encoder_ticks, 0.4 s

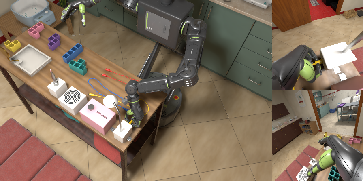R joints 146 66 -107 131 -115 97 -35, 454 -304 426, 78 21 -59, 29 -96 4, 96, tips 15 -12 123, 21 106 124, 4 106 125, -13 107 122, -28 104 102. L joints 88 22 -109 81 -121 81 -10, 606 152 31, 47 -23 -85, 0 -96 26, 1, tips 18 -35 106, 18 -58 108, 6 -45 63, -10 -43 56, -22 -42 51. Torso joints 380. Base. Camera 1118 494 1277, -48 -29 -83, -55 83 3
3704,2794,831,3535,736,3156,1652,96,15,-12,123,21,106,124,4,106,125,-13,107,122,-28,104,102,3046,2302,809,2972,668,2973,1935,1,18,-35,106,18,-58,108,6,-45,63,-10,-43,56,-22,-42,51,380,0,0,2048

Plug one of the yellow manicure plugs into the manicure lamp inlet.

3703,2794,830,3534,736,3155,1652,96,15,-12,123,21,106,124,4,106,125,-13,107,122,-28,104,102,3050,2304,811,2979,671,2978,1935,11,18,-26,107,18,-67,108,6,-44,66,-10,-42,57,-22,-41,53,380,0,0,2048
